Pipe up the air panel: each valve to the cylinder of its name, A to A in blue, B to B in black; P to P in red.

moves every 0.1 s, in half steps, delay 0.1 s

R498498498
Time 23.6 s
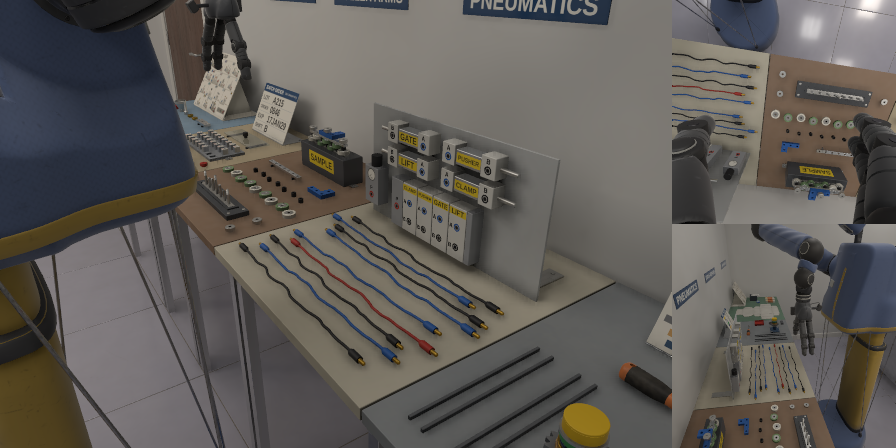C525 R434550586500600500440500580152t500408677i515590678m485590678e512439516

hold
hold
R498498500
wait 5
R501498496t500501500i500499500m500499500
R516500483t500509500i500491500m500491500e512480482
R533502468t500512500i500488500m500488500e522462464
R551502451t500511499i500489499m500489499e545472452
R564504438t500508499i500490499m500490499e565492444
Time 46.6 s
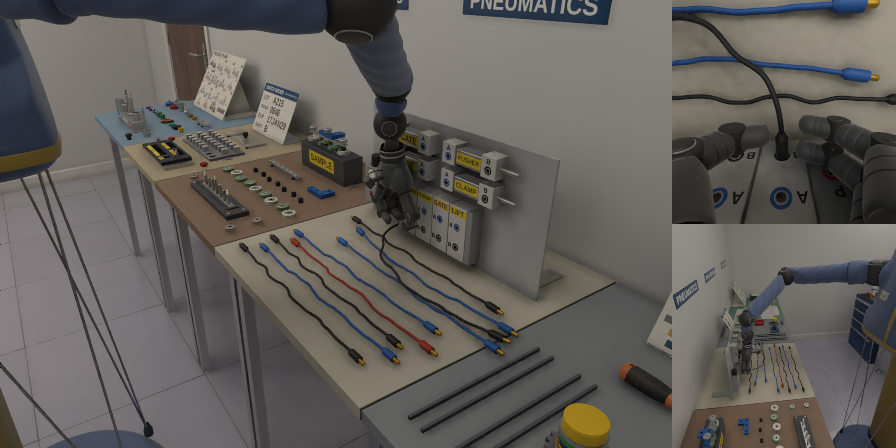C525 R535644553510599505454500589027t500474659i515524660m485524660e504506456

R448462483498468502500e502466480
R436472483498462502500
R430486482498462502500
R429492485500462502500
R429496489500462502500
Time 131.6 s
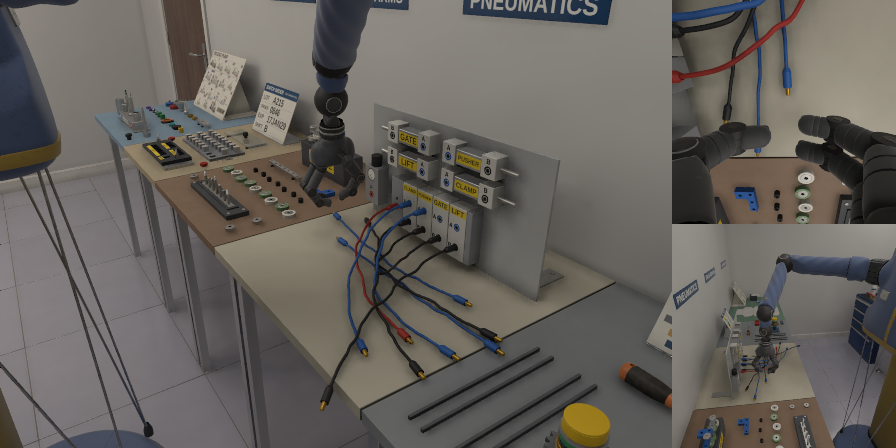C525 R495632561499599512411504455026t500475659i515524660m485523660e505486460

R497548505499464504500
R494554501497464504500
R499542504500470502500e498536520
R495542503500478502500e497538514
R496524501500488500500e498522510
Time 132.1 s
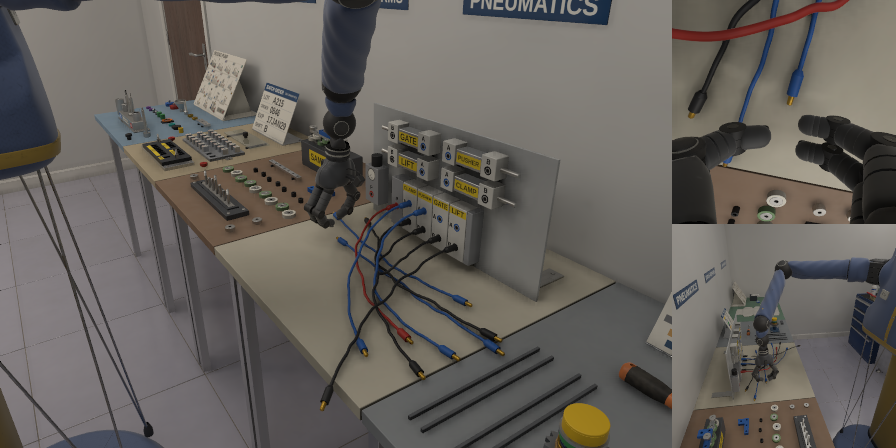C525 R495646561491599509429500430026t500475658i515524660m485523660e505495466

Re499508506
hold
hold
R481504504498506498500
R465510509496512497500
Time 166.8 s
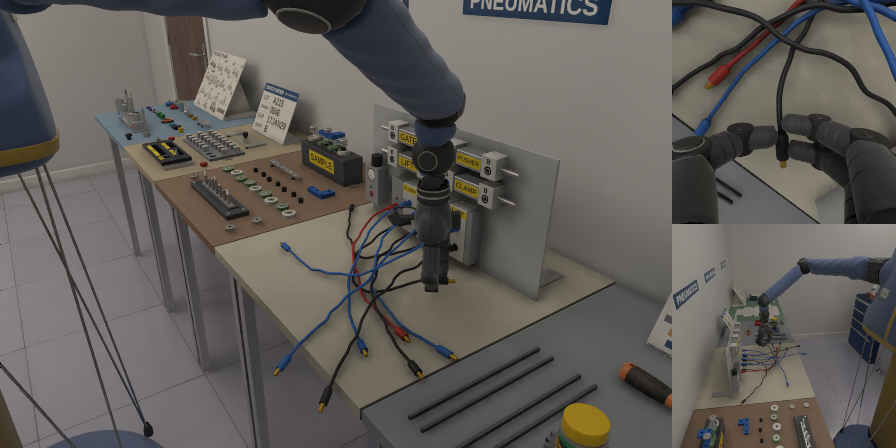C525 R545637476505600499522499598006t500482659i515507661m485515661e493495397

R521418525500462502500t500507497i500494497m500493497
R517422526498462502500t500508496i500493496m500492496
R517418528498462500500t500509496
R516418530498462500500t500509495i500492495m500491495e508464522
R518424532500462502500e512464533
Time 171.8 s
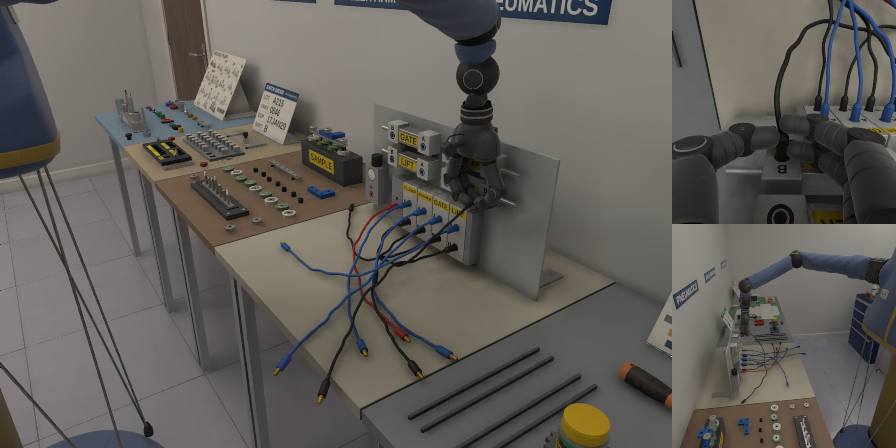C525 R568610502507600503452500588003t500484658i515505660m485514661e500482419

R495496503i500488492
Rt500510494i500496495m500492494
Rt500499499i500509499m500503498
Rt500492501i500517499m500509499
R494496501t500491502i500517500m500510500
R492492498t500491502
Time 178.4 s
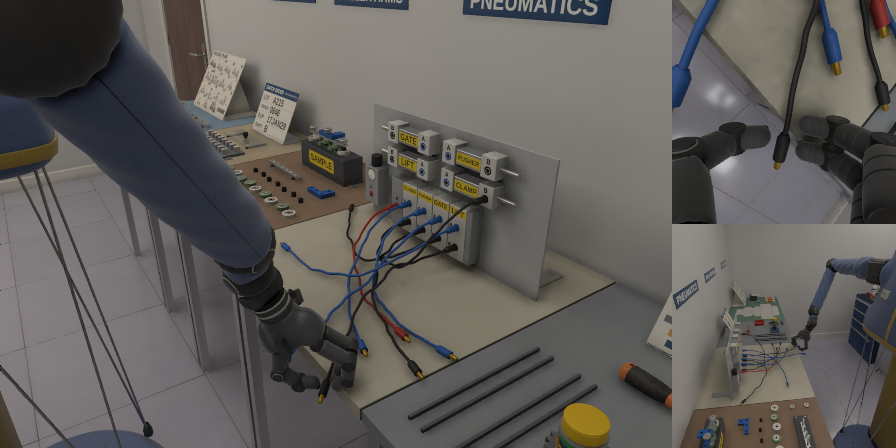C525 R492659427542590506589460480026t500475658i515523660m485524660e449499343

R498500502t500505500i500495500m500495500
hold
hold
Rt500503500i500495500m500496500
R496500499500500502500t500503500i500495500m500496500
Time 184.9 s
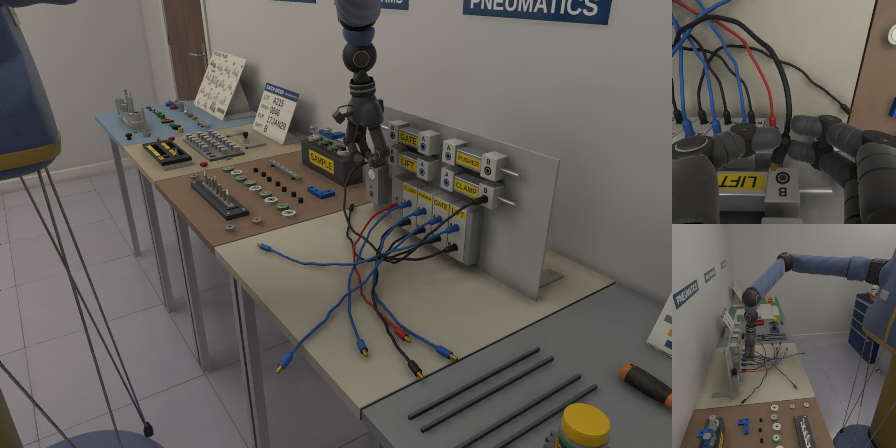C525 R517609563509599505452500588006t500486656i515516659m485514660e505484460

R433492468500480500500e500496471
R424500480500470502500e500498482
R427504497498464502500e500500500
R429514518498462502500
R434522533497462504500
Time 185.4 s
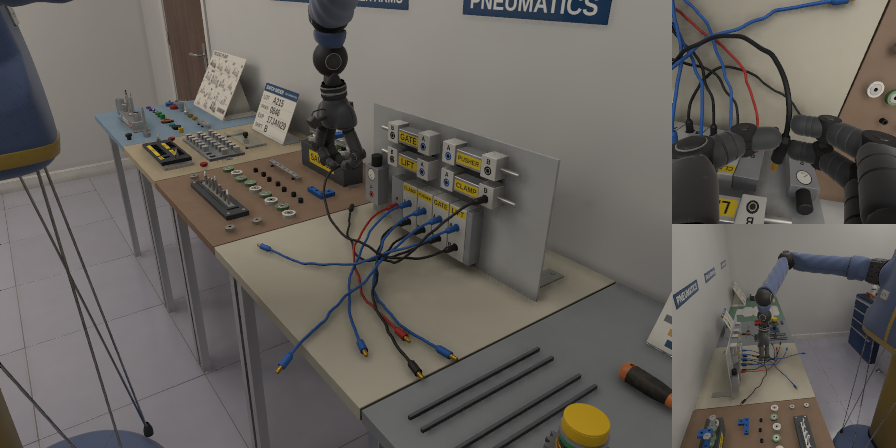C525 R500609558508599507432500573006t500486656i515515659m485514660e505482454

R441526541497460504500
R444530544498460502500
R451538541498462502500e496522558
R459548532498462502500e498524551
R468560524500462500500e496532540
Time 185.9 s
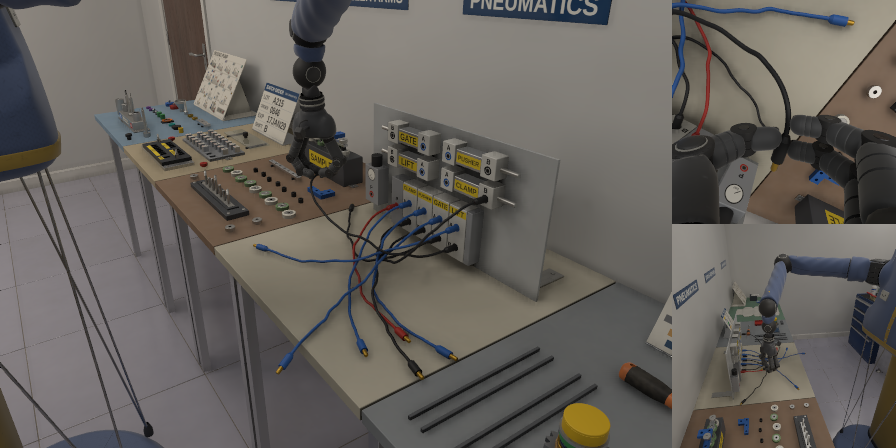C525 R485618569503600506410501544006t500486656i515515658m485514660e504486468

R478568516500462500500e497538532
R489576506500462500500
R497568504500462500500
R498576498498464500500
R498574502500466500500e493540523
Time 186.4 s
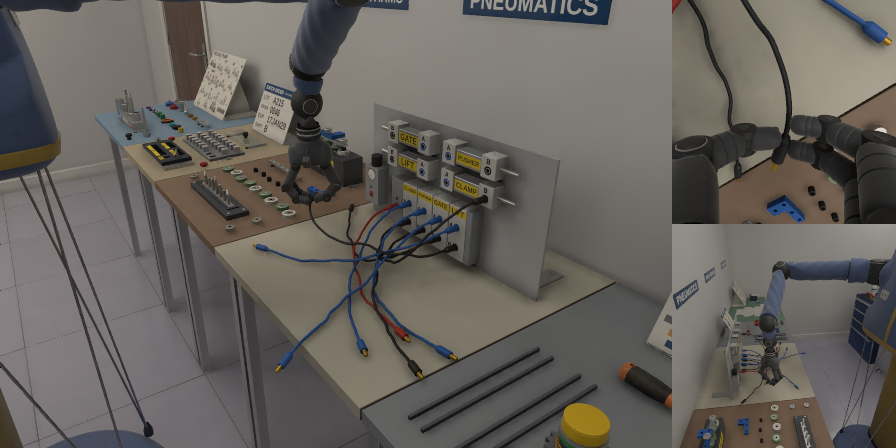C525 R482638572501600505400500509006t500486656i515515658m485514660e503495477

R496572501500478500500e494538519
R498564502e495540513
R498554498
R498534500
R498518500
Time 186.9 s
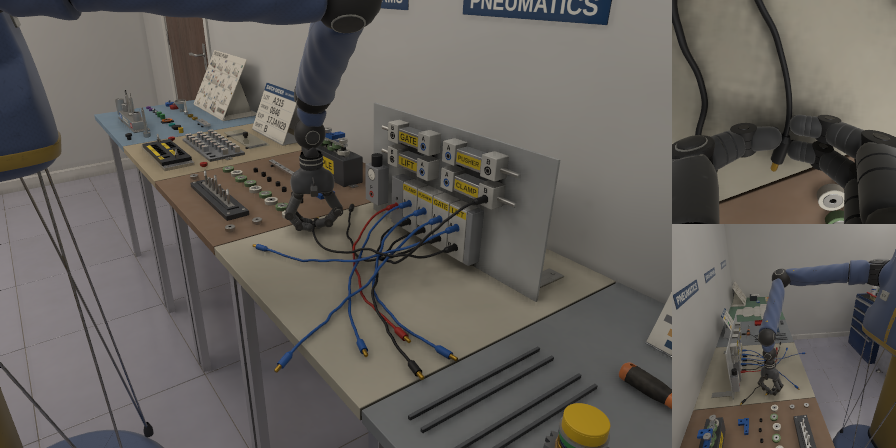C525 R482656572500600504400500496006t500486656i515515658m485514660e502505483

hold
hold
Rt500506498i500497499m500492497
Rt500502499i500499500m500496498
Rt500495501i500505501m500504499
Rt500490503i500508502m500509500
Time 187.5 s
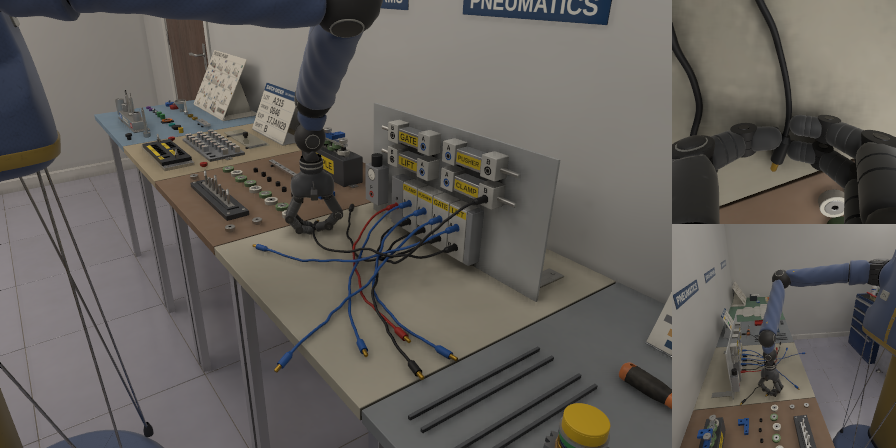C525 R482657572500600505400500496006t500486656i515515658m485514660e502507483

Rt500490503i500509502m500509501
Rt500491503i500509503m500508501
Rt500492502i500507503m500505501
Ri500506503m500504501
Rt500495502i500506503
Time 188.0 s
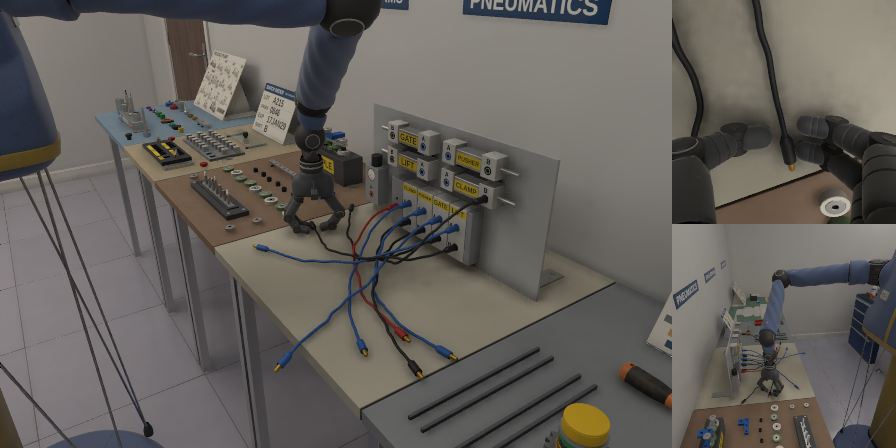C525 R482657572500600505400500496025t500476658i515522659m485524660e501507483

hold
hold
Rt500500501i500504502m500501500
Rt500504499i500499500m500498499
R496498501t500507498i500497499m500495498
R496482501t500509497i500494499m500493498
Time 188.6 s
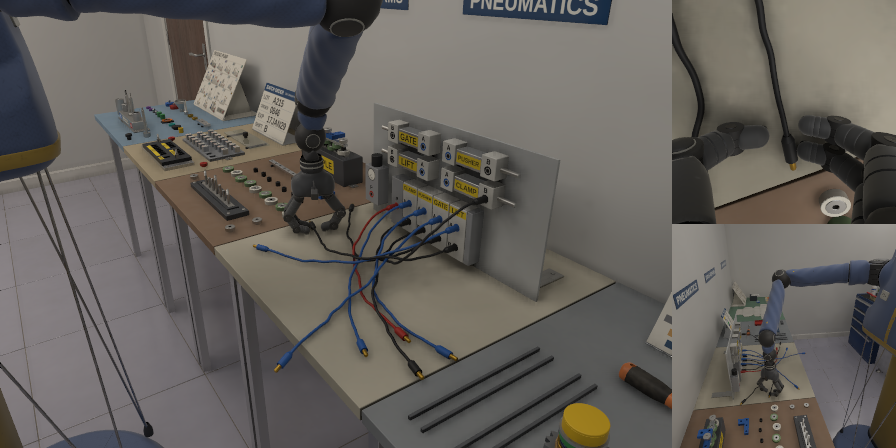C525 R482657572500600505400500496028t500474658i515524659m485525660e501507483

R496462499i500495499
R498454500t500496502i500502502m500502502
R496462499m500504502
R496478499
hold
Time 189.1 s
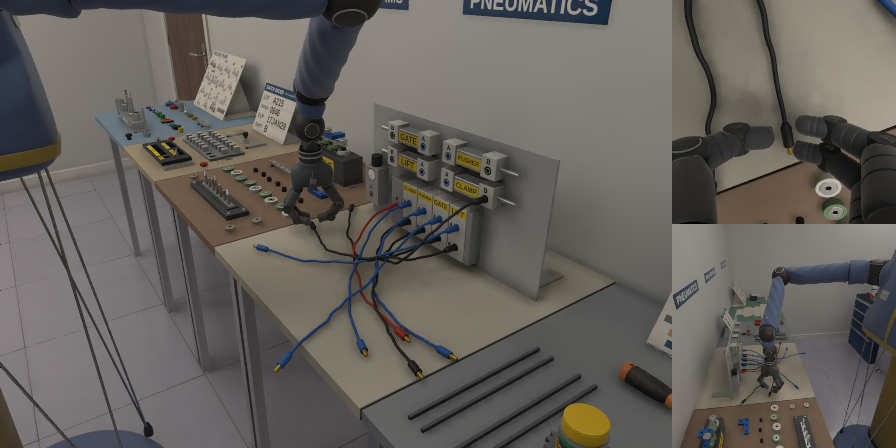C525 R482650572500600505400500496021t500478658i515521660m485522660e502503481

hold
R498500502500488500500
R496504501500474500500
R496504499500470500500
R498508500500472500500
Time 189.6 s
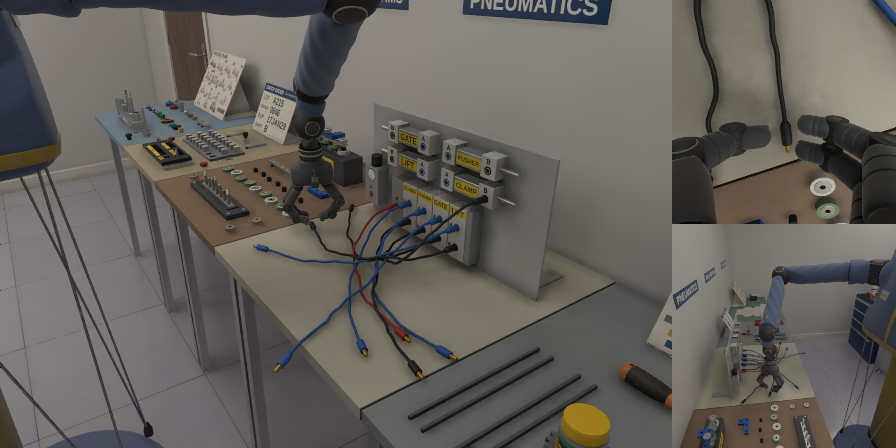C525 R482649572500600505401500487025t500475659i515523660m485523660e502502481

R498518502500482500500
R495530503
R495530503
R496522501
R496512499
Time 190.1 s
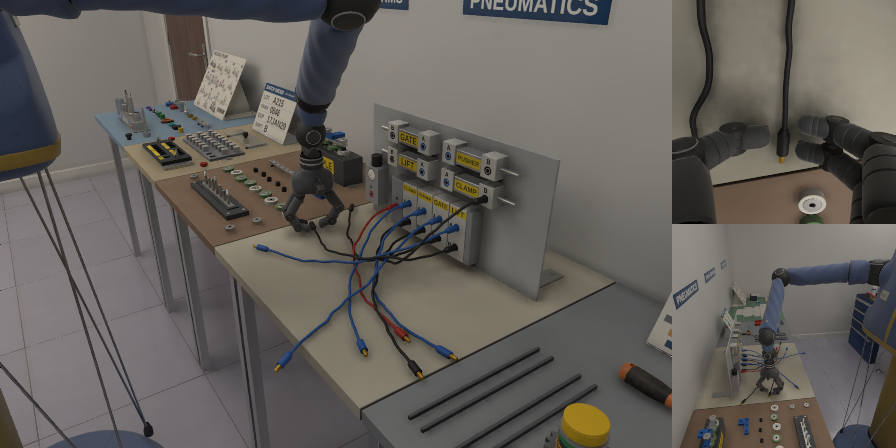C525 R482656572498600505403500474025t500475659i515523660m485523660e502505484

hold
Ri500501501
hold
Rt500505500i500497501m500496500
R498502500i500496501m500495500
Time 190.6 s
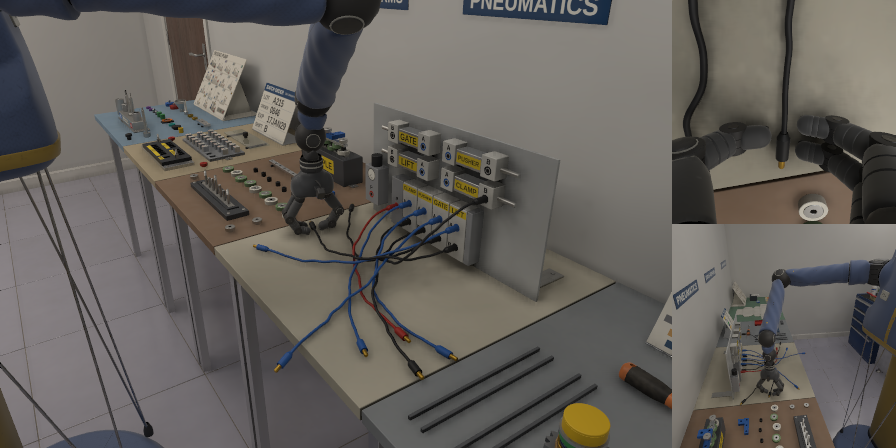C525 R481657572499600505403500474025t500475658i515522659m485523660e501506484

Rm500495500
Rt500503500i500496501m500495500
Ri500496501m500495500
R498500498t500503500m500495500
Rt500503501i500497501m500495500
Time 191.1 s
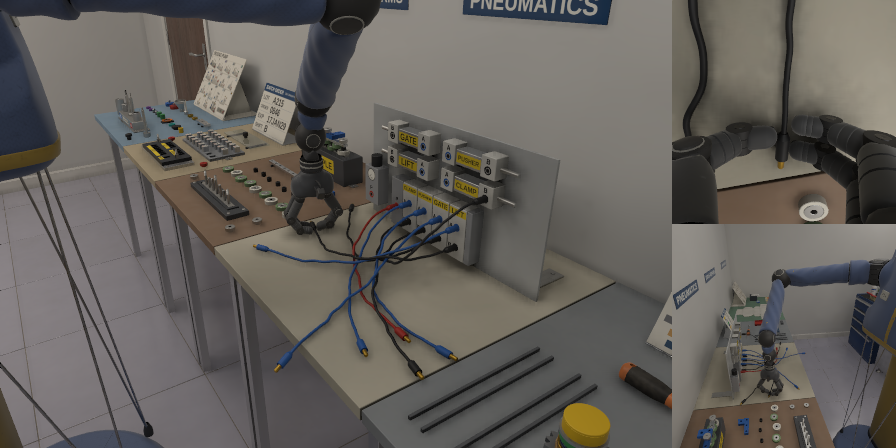C525 R481657572499600505403500474012t500481658i515516659m485516660e501506484

Rt500498501i500496501m500501500
hold
Ri500496501
Ri500496501
Ri500496501
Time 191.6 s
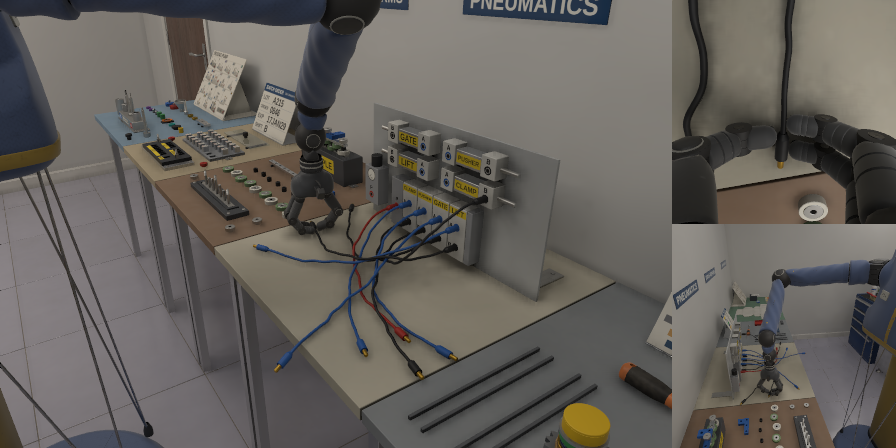C525 R481657572499600505403500474010t500481658i515511659m485516660e501506484

Ri500496501
Ri500496501
Ri500496501
Ri500496500
Rt500502499i500499500m500498499
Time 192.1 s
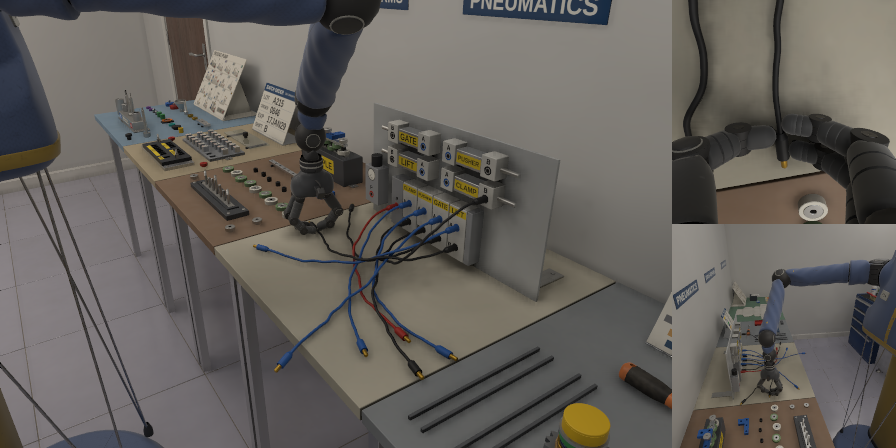C525 R481657572499600505403500474009t500480659i515506660m485516660e501506484

Rt500506498i500498499m500496498
R498498500t500509496i500496497m500493497e500500502
R498484500t500509496i500494497m500493497e502486498
R498468500500504500500t500507497i500495498
R500450500500516500500t500504498i500497499m500496498
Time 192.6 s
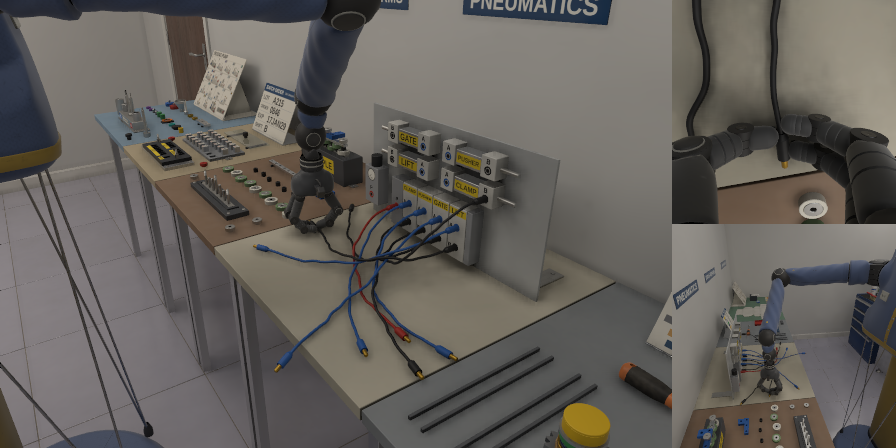C525 R482655572499600505403500474005t500483658i515506659m485515660e502505484

R506436501500530500500t500504499m500496499
R510436500500538500500
R514436501498538500500t500506498i500496498m500495498
R518438502498538500500t500507497i500495497m500493497e503472484
R522438502498538500500t500508496i500494497e502470488
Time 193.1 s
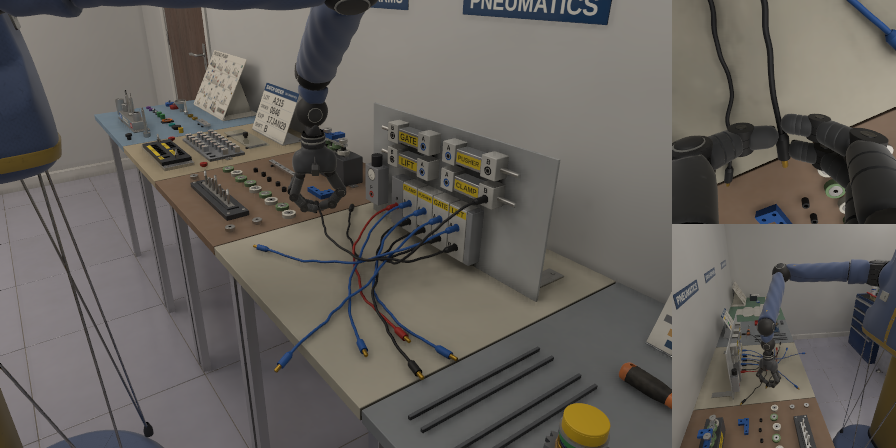C525 R485639572500600505400500504006t500483659i515506660m485516661e503498478

R523442499498538500500t500508496i500493497m500492497
R523444499500538500500t500509495i500493496m500491496
R527442497500538500500i500493496
R528444493498536502500i500493496
R529446490498536502500
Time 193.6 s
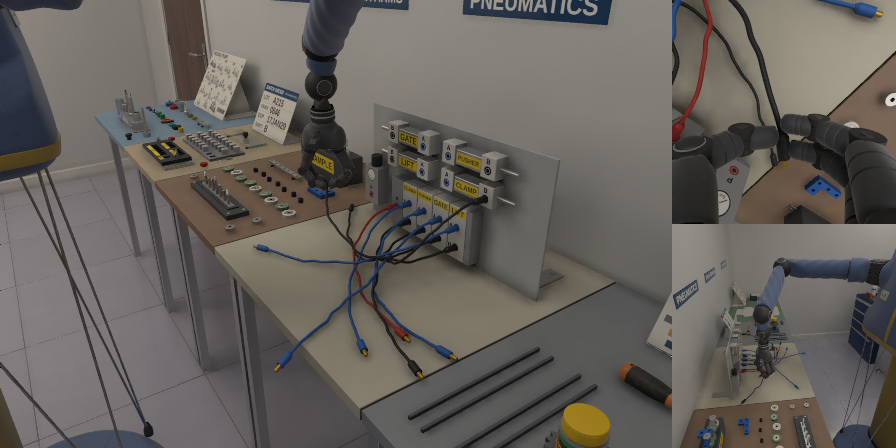C525 R492624572502600505408500539005t500483658i515506660m485515661e504491473

R529444490500538500500t500508496m500492496e500476480
R531446486498538500500t500505498i500496498m500494498
R530448482498538500500t500506497i500495497m500494497
R533448480500538500500t500507497m500493497
R533456478500536500500t500508496i500494496m500492496
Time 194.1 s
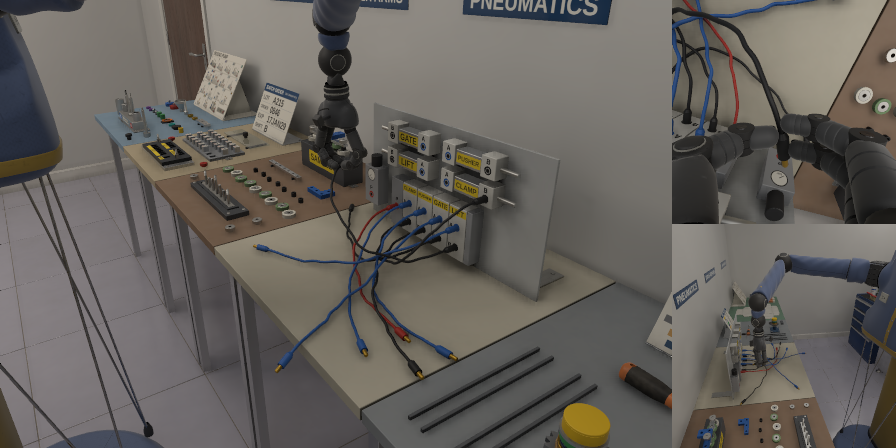C525 R501610567503600503427500569005t500483659i515506660m485516661e504484466

R541460478498538500500i500494497
R548470483498536502500t500505498i500496498m500495498e503492486
R551492492498528502500e502502500
R551510500500520500500e501510506
R540524504500512498500m500494497
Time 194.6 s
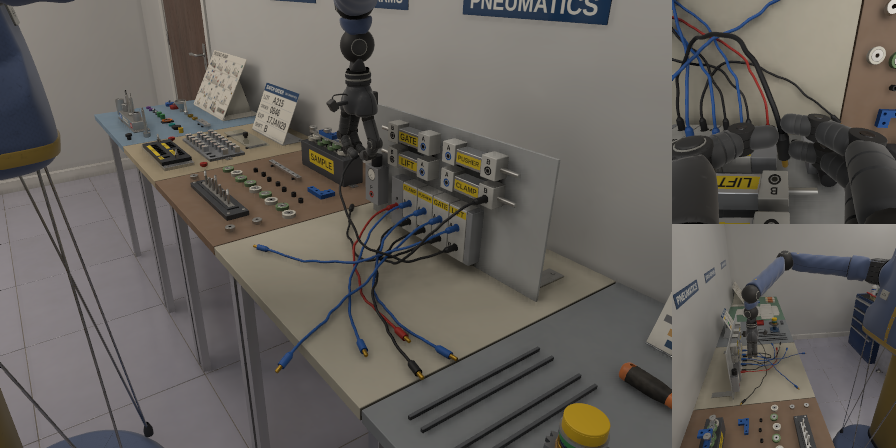C525 R514604563502600502452500588005t500483659i515506661m485516661e505481461

R529520508
R513510505
R502502502
hold
hold
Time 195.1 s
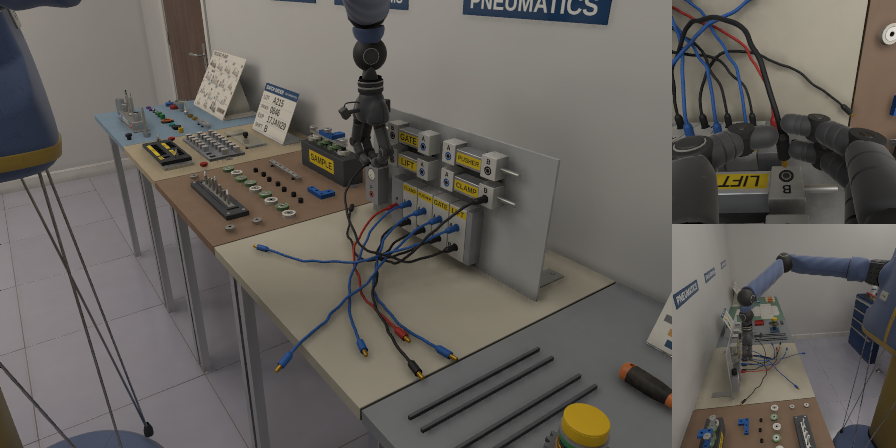C525 R520608564503600502455500589005t500483659i515506661m485516661e505484462

R503498507500504498500
R510498512500508498500
R509498514500510498500
R508498512502508498500
R507498507
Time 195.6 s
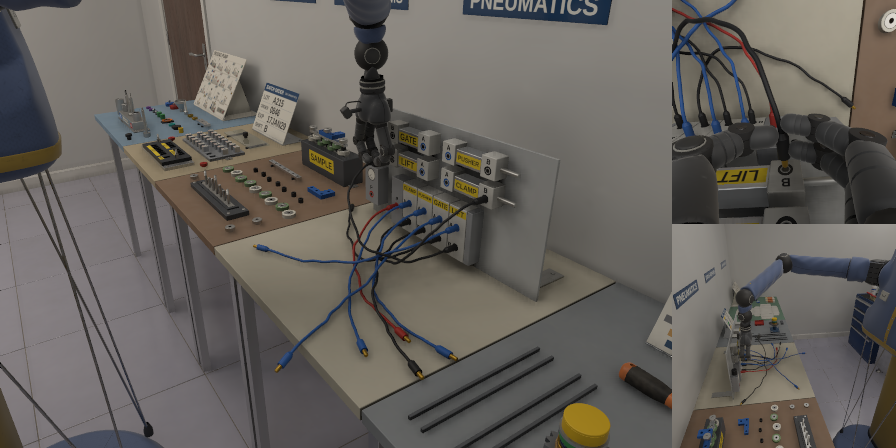C525 R522608566504600502460500592005t500483659i515506661m485516661e505485464

R505500505
R501502504
R501504504
R505500505
R505496505
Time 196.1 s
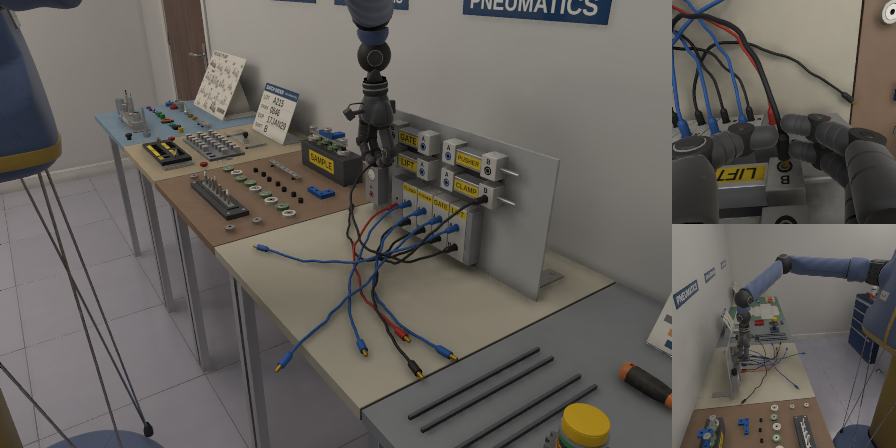C525 R524610567504600503460499592005t500483659i515506661m485516661e505486465

R501494504
Rt500506497i500495497
Rt500507497m500493497
Rt500508496i500494496
Rt500510494i500492495m500491495
R500496502500498498500t500515491i500488493m500487493
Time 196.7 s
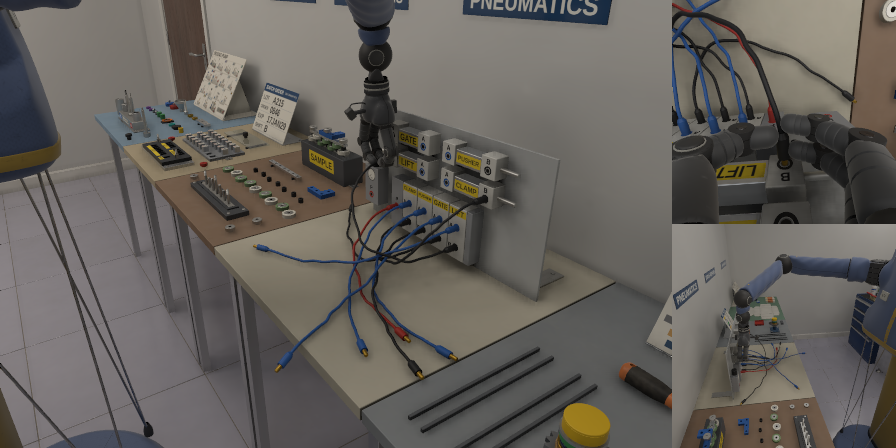C525 R525610568504600503461499592005t500483659i515506661m485515661e505486466

R500496502500496498500t500517490i500487492m500485492
R502496502498494498500
R505496505499492496500m500485492
R508494510
R510494510
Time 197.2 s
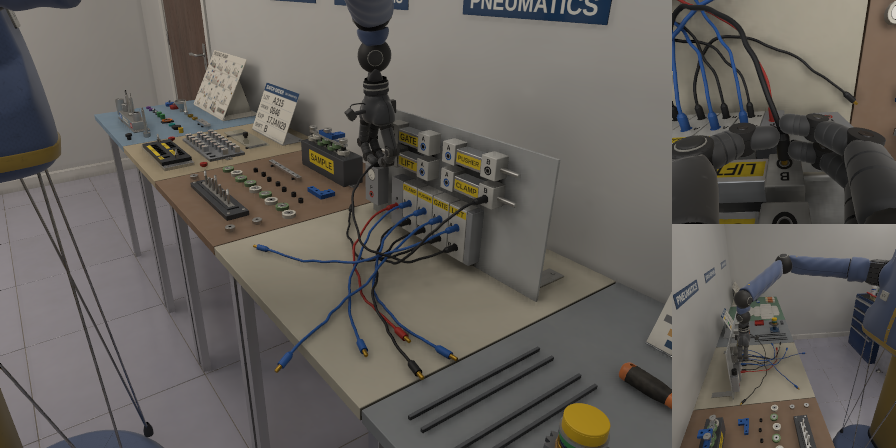C525 R525610568506600503457500590003t500484658i515504660m485515661e505486466

R512496511
R516494513
R515494515
R517496516
hold
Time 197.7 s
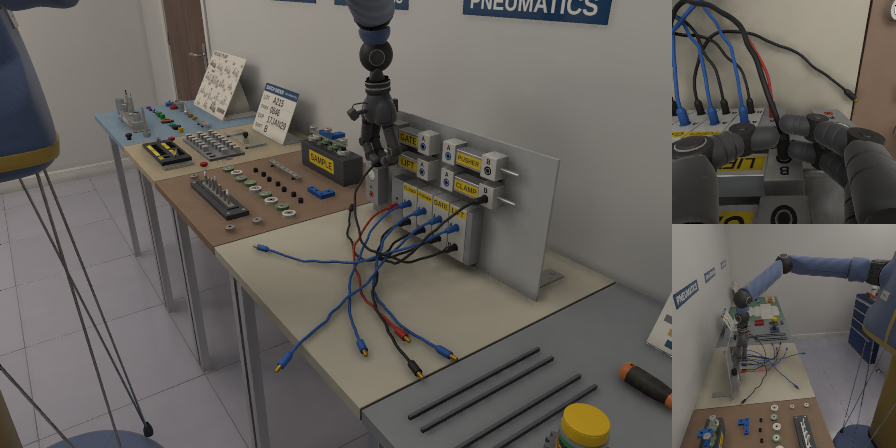C525 R527609568507600503456500590003t500484658i515504660m485515661e504486467

R508494510i500487492
R503492505
R498494502
R494494499
R492494498
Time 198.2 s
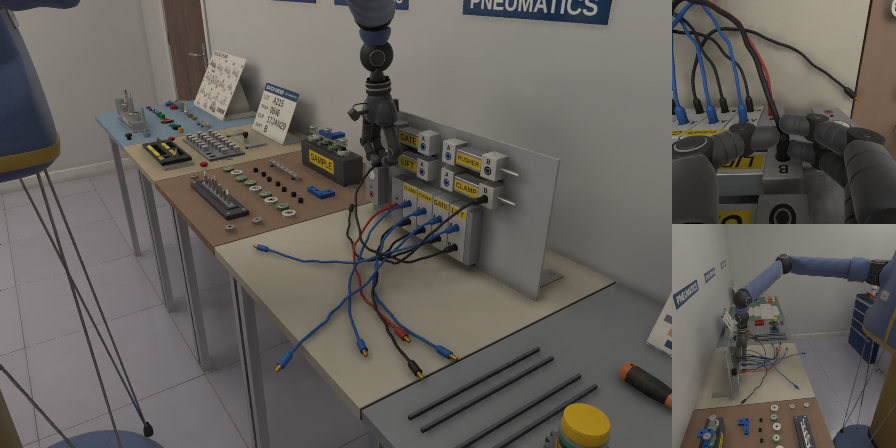C525 R527610569507600503456500590003t500484658i515504660m485514660e504486467

Re500494502
hold
hold
Rt500517490
hold
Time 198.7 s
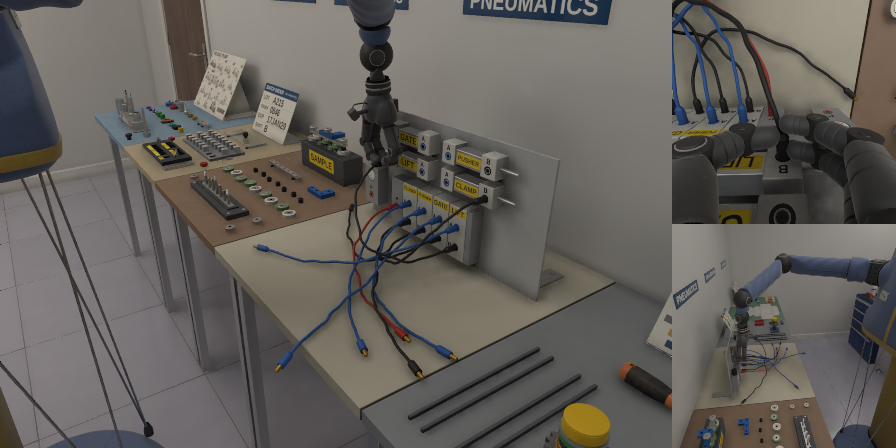C525 R527609569507600503456500590002t500484659i515504660m485514660e504485467

Rt500511493i500495495m500491495
R496496501t500500497i500508498m500501498
Rt500492500i500517500m500508500
R494496499t500491501i500517500m500509500
R494496499t500491501m500508501
R495494497t500497500m500504500
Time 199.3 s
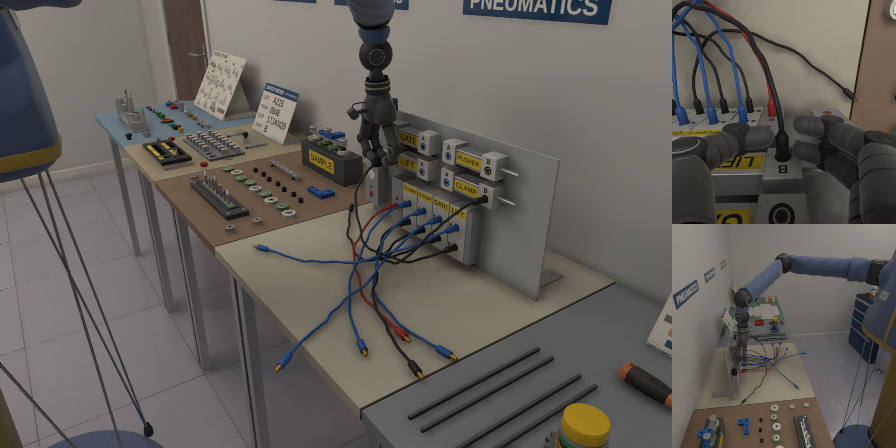C525 R526609569507600503456500590022t500477659i515520660m485521660e504485467

R491480494i500501500m500501500
R486464487
R477458465
R465462440
R458472416
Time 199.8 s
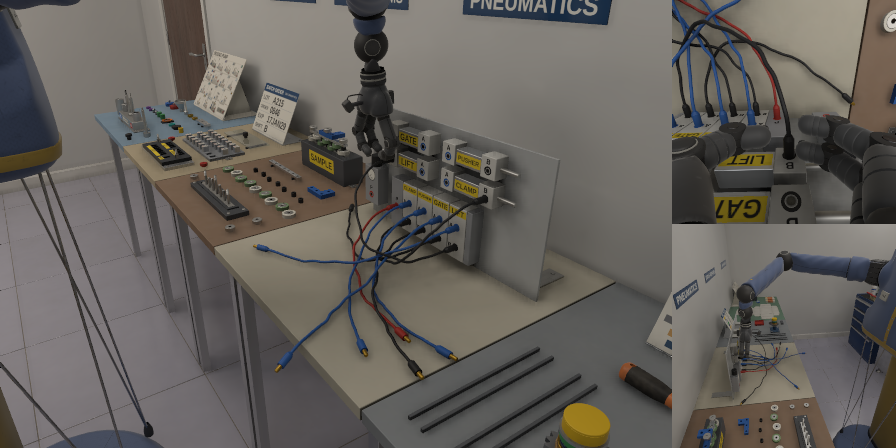C525 R523603563507600503456500590026t500475659i515523660m485524660e505482461

R457486403e498496410
R464500397e494496401
R472508398500502502500
R481518396500514502500
R493520396500528502500
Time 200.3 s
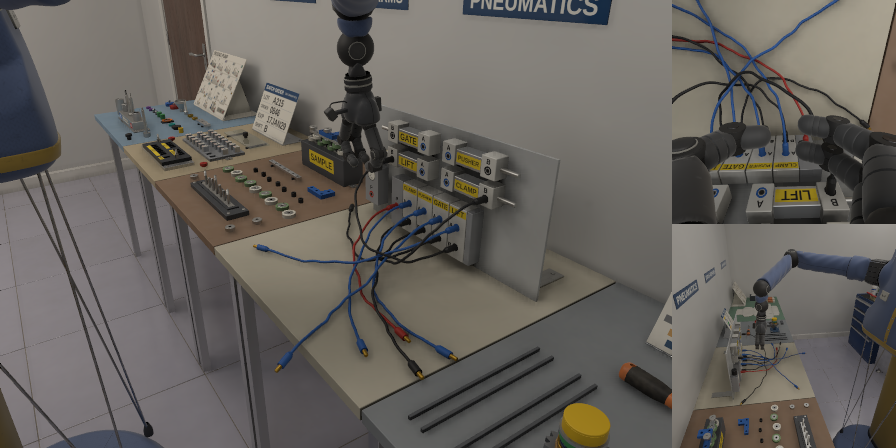C525 R514602537507600504458500591026t500475659i515523660m485524660e503480436

R499528396498536502500
R505532395498538502500e479522412
R506534399500538502500e477520416
R508532400500538502500e474520419
R509534398498538500500
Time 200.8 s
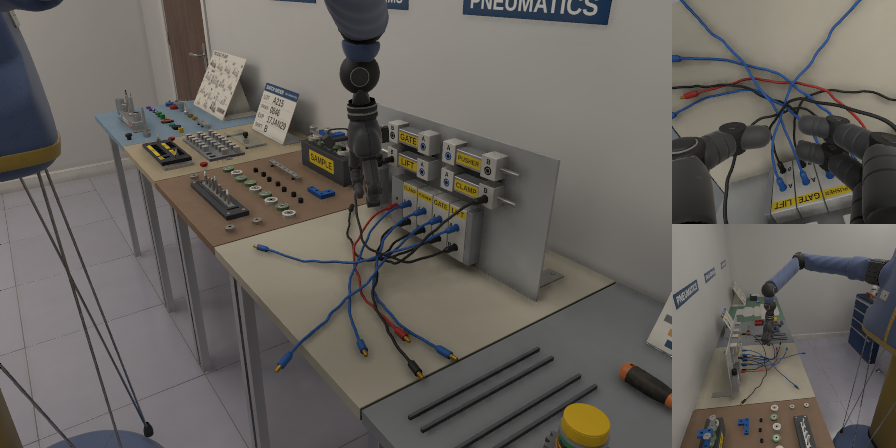C525 R515610508506600501490500600026t500475659i515523660m485524660e498486411

R509534398500540500500
R509532398500540500500
R509532398500538500500
R508532402500538500500e464514429
R508534400500538500500e460512435
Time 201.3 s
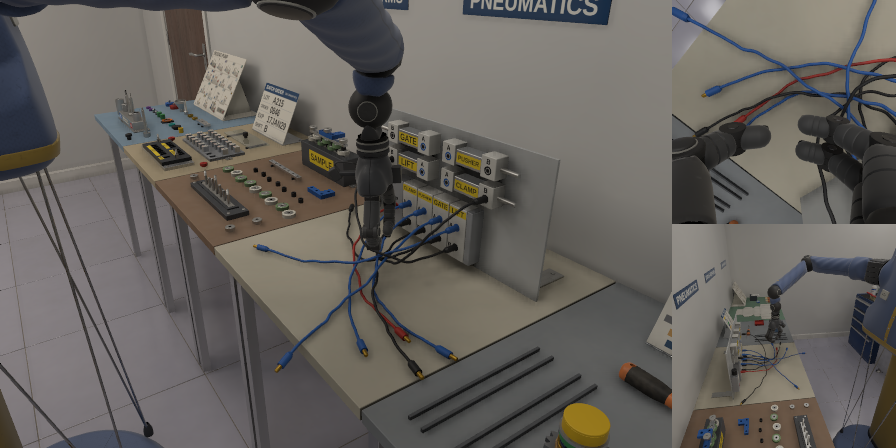C525 R518620480506600499527500596026t500475659i515523660m485524660e488492388

R508530402500538500500
R509532396500538500500
R509532398500538500500
R508534400500538500500
R510538402500538500500
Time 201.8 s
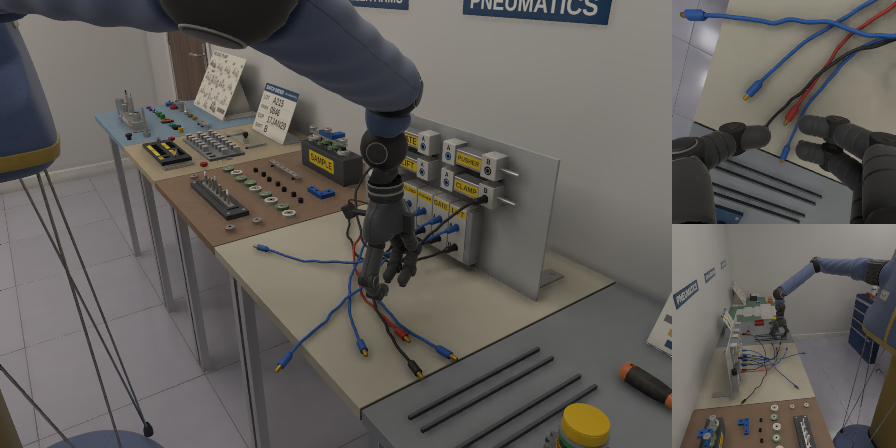C525 R521630452504600497559500581026t500475659i515523660m485524660e476495370

R511542406500538500500e469506463
R511548425498534500500
R514554452498530498500
R511552484500520498500
R507540506500510500500
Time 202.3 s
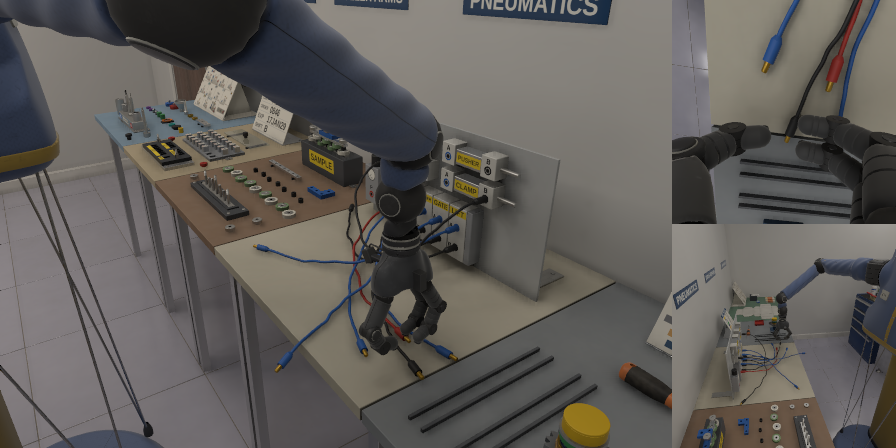C525 R524644432503600495581500558026t500475659i515523660m485524660e470498362

R502520511
R499504506
R496496499500500498500
hold
R498496498500502500500
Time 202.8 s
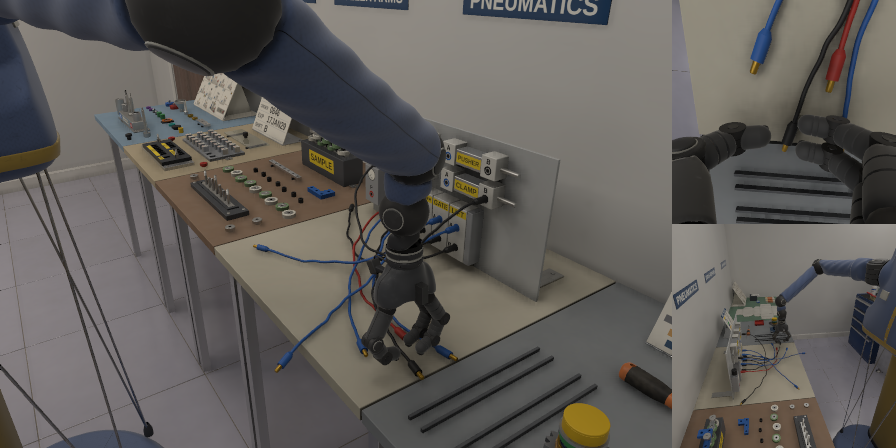C525 R525648433503600495583500556026t500475659i515523660m485524660e472500365

R506498491500512500500
R512500480500524500500
R516500473500530500500
R518502471500528498500
R515522477500518498500
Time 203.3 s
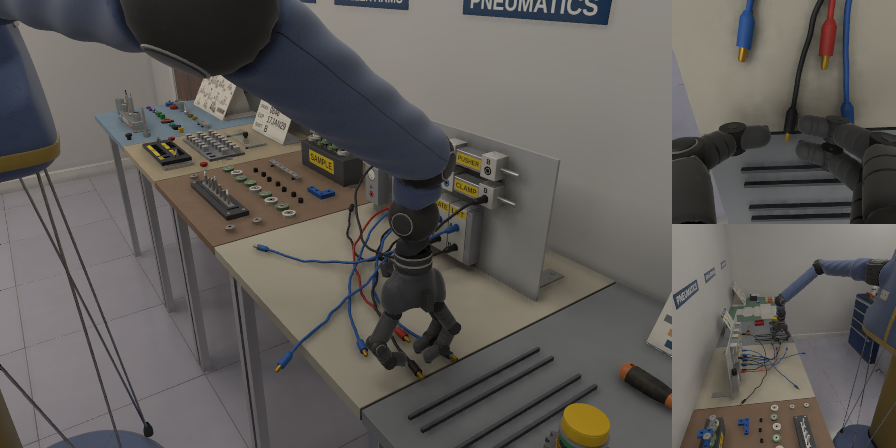C525 R529649429502600495591500540026t500475659i515523660m485524660e472500364

R508540489e519510524
R496532518
R488514540
R483502543
R485498534
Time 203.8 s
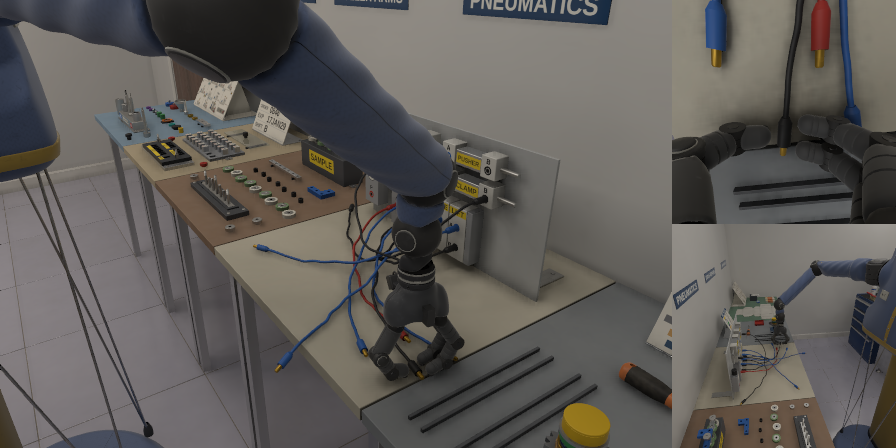C525 R529656432502600495593500536026t500475659i515523660m485524660e475502368

R493500515
R498502502
R499502496
Ri500501501
hold
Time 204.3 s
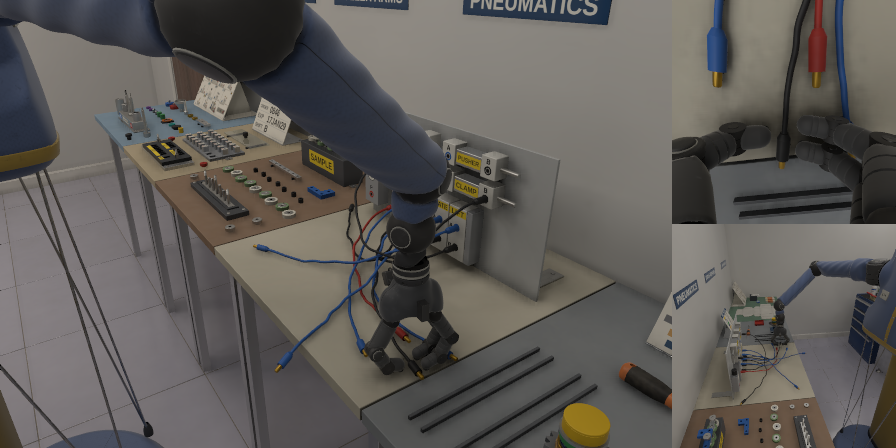C525 R528657434502600495593499536025t500475658i515522659m485523660e476502370

hold
Rt500505501i500496501m500495500
R498502500
Ri500496501m500495500
R498500500t500503500i500496501m500495500
Ri500496501m500495500
Rt500503500i500496501m500495500
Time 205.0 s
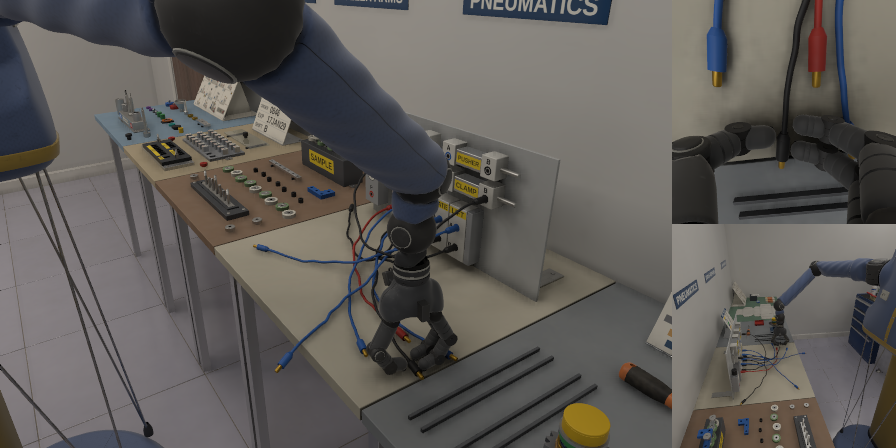C525 R528657434502600495593499536015t500480658i515518659m485518660e476503370

Rt500503501i500496501m500495500
Rt500498501i500496501m500501500
Ri500496500
Ri500495500m500501499
hold
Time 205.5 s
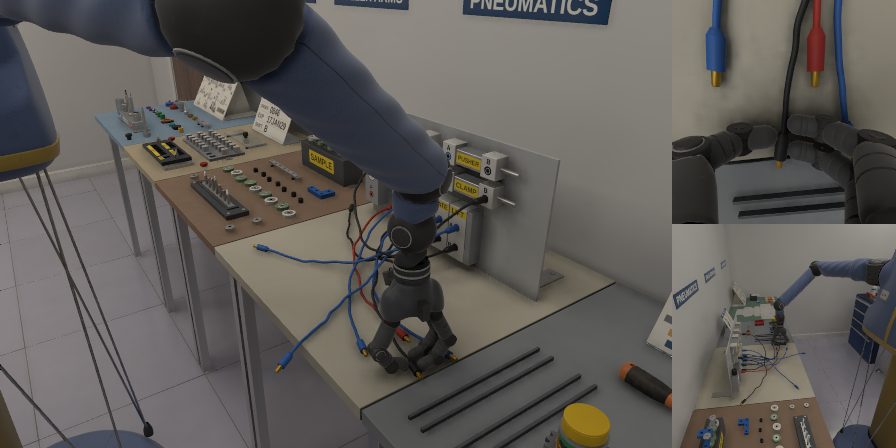C525 R529657435502600495593499536010t500481658i515512660m485516661e476503370

Ri500496501
Ri500496501
Ri500496500
Ri500495500
hold
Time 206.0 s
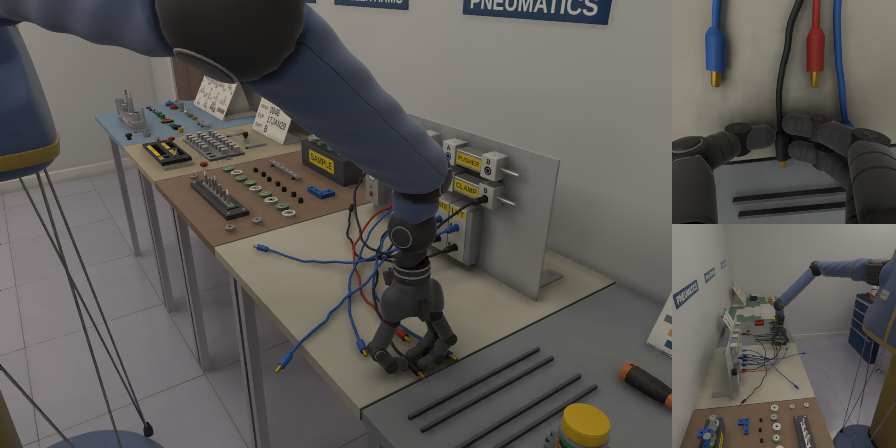C525 R529657435502600496593499536009t500480658i515507660m485516660e476503370

Rt500504499i500499499m500497499
R496498497t500508497i500497498m500495498
R496486497t500510496i500495497m500493497
R498468500500498500500t500509496i500494497m500493497
R501446506500488500500t500506498i500496498m500494498
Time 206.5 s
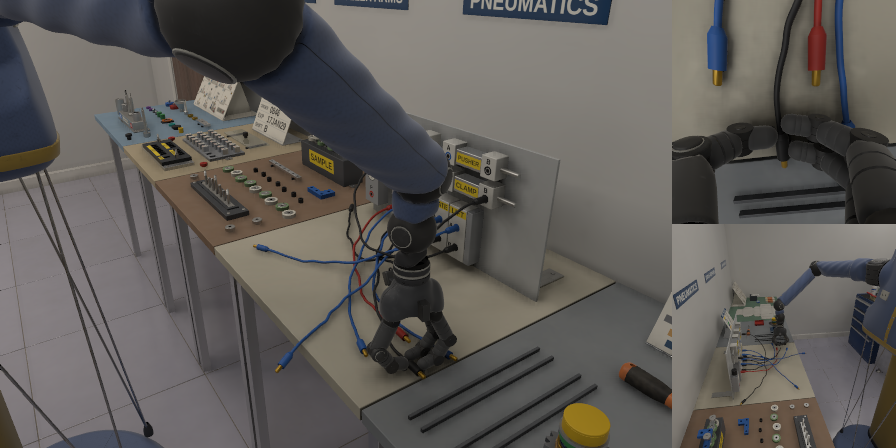C525 R529656434502600495593499536006t500482658i515506660m485515660e476502370

R502432511500476500500t500504499i500497499m500496499
R507428516500468500500t500504498m500495498
R510430520500464500500t500506497i500495497m500494497
R515430528500464500500t500507497i500494497m500493497e505482505
R517432528500462502500e512480513
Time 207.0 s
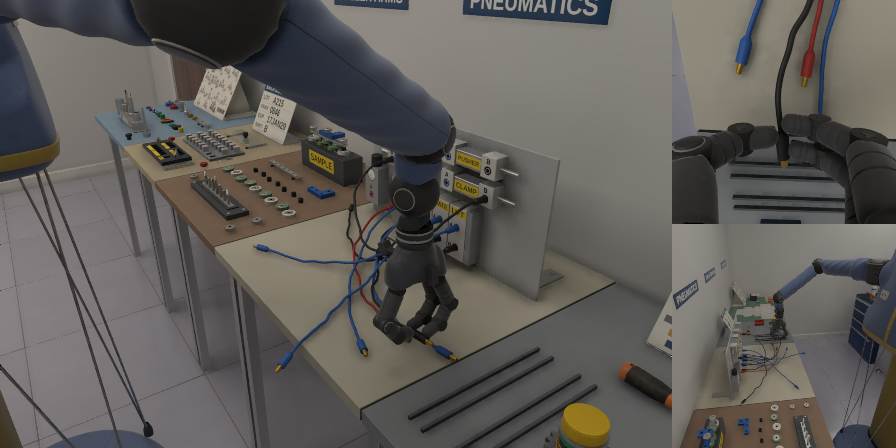C525 R530640437504600497583499555006t500483658i515507660m485516661e473498365

R518434530500462502500t500508496i500493496m500492496
R516436532500464500500
R516436534500464500500t500506497i500494497m500493497
R517438534498462500500t500504498i500496498m500495498
R519440539498462500500
